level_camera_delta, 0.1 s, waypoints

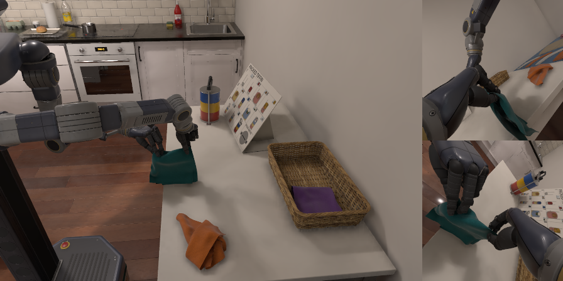R -87 631 880, 18 98 -12, -8 14 99, 0, tips 17 42 122, 23 57 125, 6 56 124, -10 43 56, -22 42 51. L -192 634 871, 61 70 -37, -64 71 28, 0, tips 15 -39 125, 26 -48 125, 8 -50 127, -10 -43 56, -22 -42 51. Base. Camera 1604, 0 55 83, 100 0 0

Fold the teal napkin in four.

R500491490497500498500t501513495i499493498m499493497r499500500l501499502 L500493489512504502500t502476490i495510496m497513493r500500500l501501502 B500500500
